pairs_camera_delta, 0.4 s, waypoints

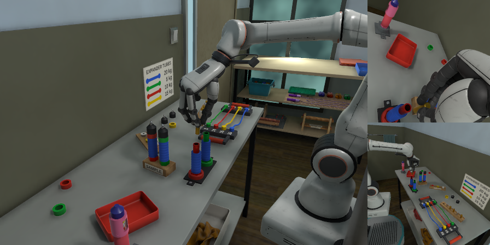R 48 -8 884, -2 89 45, -91 17 -37, 3, tips 21 51 176, 33 73 178, 9 78 178, -14 61 79, -31 59 72. Base. Camera 567, -1 -91 -41

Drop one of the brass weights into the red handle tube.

position x=-1 y=+26 z=-1 rotation rx=-0.6 ry=-0.4 rz=+0.0 grip=-3 thumb thumb_x=+0 thumb_y=+8 thumb_z=-2 index index_x=-1 index_y=-3 index_z=-1 middle middle_x=+0 middle_y=-5 middle_z=-3 ring ring_x=+0 ring_y=+0 ring_z=-1 little little_x=+1 little_y=+0 little_z=+1 | base forward=+0 left=+0 turn_left=+0.0
